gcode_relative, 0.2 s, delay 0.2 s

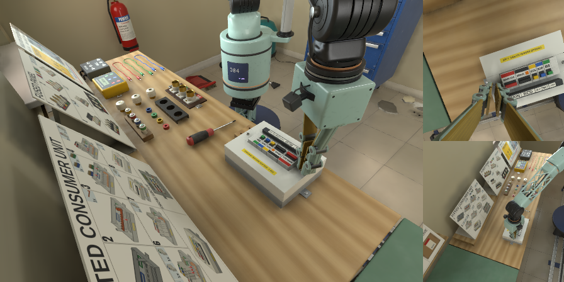R 857 469 93, 0 0 -100, -80 -60 0, 8. Base. Camera 1275 465 534, -63 -39 -67, -44 89 -10

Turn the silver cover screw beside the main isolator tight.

G91 G1 X2.5 Y0.6 Z-0.1 A0.0 B0.0 C-17.5 S4.9
